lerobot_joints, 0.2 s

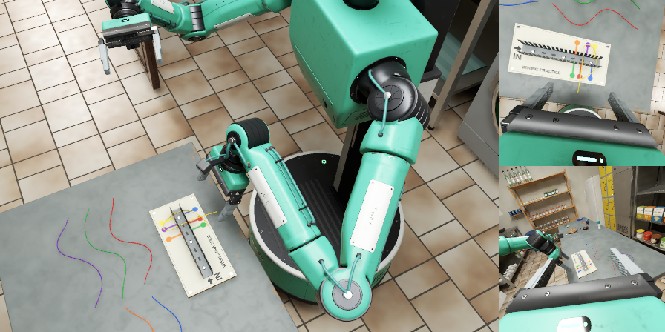R joints 46 32 -21 111 -77 66 -24, 569 -88 1092, 13 97 -18, 98 -15 -9, 110. L joints 53 46 -55 136 52 -105 -101, 476 184 879, 41 -2 -91, 10 -99 7, 110. Torso joints 540. Camera 636 832 1892, -22 -56 -80, -94 35 1
{"right_j1.pos": 45.6, "right_j2.pos": 32.1, "right_j3.pos": -20.6, "right_j4.pos": 111.0, "right_j5.pos": -77.4, "right_j6.pos": 66.3, "right_j7.pos": -24.3, "right_grip.pos": 100, "left_j1.pos": 53.1, "left_j2.pos": 45.6, "left_j3.pos": -54.8, "left_j4.pos": 136.4, "left_j5.pos": 52.2, "left_j6.pos": -105.2, "left_j7.pos": -101.3, "left_grip.pos": 100, "t1.pos": 540.1}

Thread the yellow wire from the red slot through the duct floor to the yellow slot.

{"right_j1.pos": 45.7, "right_j2.pos": 32.0, "right_j3.pos": -20.7, "right_j4.pos": 110.9, "right_j5.pos": -77.3, "right_j6.pos": 66.4, "right_j7.pos": -24.2, "right_grip.pos": 100, "left_j1.pos": 54.8, "left_j2.pos": 45.8, "left_j3.pos": -57.6, "left_j4.pos": 134.5, "left_j5.pos": 54.8, "left_j6.pos": -104.2, "left_j7.pos": -100.8, "left_grip.pos": 97, "t1.pos": 539.0}
